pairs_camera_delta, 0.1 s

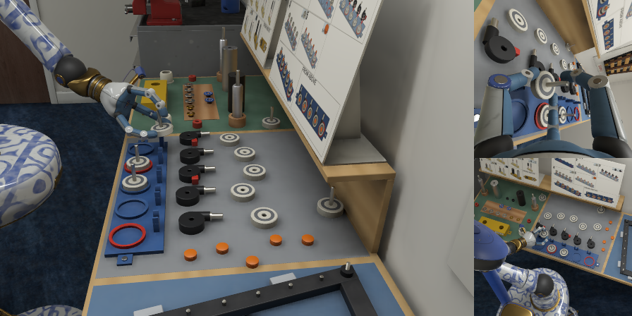R -176 -85 950, 87 47 -13, -15 1 -99, 45, tips 0 -33 147, 19 11 143, -31 18 147. Base. Camera 479, 1 -87 -49

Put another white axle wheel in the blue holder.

position x=-41 y=+3 z=+8 rotation rx=-0.2 ry=+0.9 rz=+0.6 grip=-15 thumb thumb_x=+0 thumb_y=+10 thumb_z=-3 index index_x=-1 index_y=+0 index_z=+0 middle middle_x=+11 middle_y=-14 middle_z=-5
